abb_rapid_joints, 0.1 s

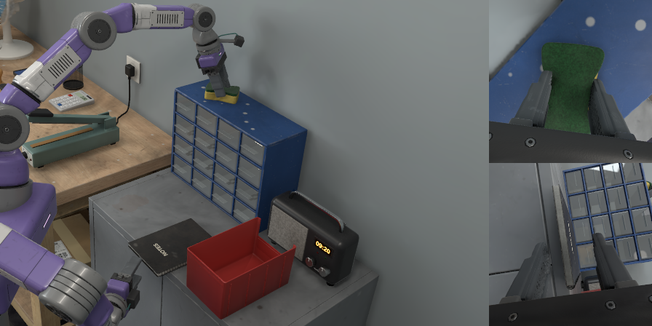R joints 24 88 8 103 83 61 -104, 372 77 918, 20 98 0, 0 0 100, 50. L joints 34 35 3 49 -9 66 135, 536 543 1231, 35 4 -93, -17 -98 -11, 43. Torso joints 366. Camera 596 -1124 2013, 2 85 -53, 99 4 10
T_ROB_R: MoveAbsJ [23.8,87.6,7.9,102.6,83.4,60.9,-103.7], vmax, fine, tool0;
T_ROB_R: g_MoveTo 50.0;
T_ROB_L: MoveAbsJ [34.0,35.1,3.3,49.4,-9.4,66.2,134.9], vmax, fine, tool0;
T_ROB_L: g_MoveTo 43.0;
Set_torso [366.1];

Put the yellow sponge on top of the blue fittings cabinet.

T_ROB_R: MoveAbsJ [23.3,88.4,8.3,101.6,83.8,60.6,-103.4], vmax, fine, tool0;
T_ROB_L: MoveAbsJ [34.1,35.6,3.3,49.2,-9.3,66.0,134.9], vmax, fine, tool0;
T_ROB_L: g_MoveTo 83.0;
